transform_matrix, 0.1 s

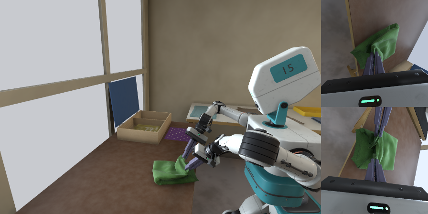R 471 -104 74, 46 45 -76, 82 11 56, 3. L 456 7 74, 56 -32 -77, 83 10 56, 4. Base. Camera 508 819 631, 11 -96 -27, -99 -12 0
right matrix: -0.334 0.823 0.459 0.471 0.885 0.106 0.453 -0.104 0.324 0.558 -0.764 0.074; gripper: 0.003
left matrix: 0.104 0.825 0.555 0.456 0.941 0.100 -0.325 0.007 -0.324 0.556 -0.766 0.074; gripper: 0.004
base: 0.000 0.000 0.000

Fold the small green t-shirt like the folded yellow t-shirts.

right matrix: -0.340 0.813 0.473 0.467 0.886 0.107 0.452 -0.104 0.317 0.572 -0.757 0.064; gripper: 0.001
left matrix: 0.110 0.814 0.570 0.453 0.941 0.099 -0.323 0.006 -0.319 0.572 -0.756 0.064; gripper: 0.002
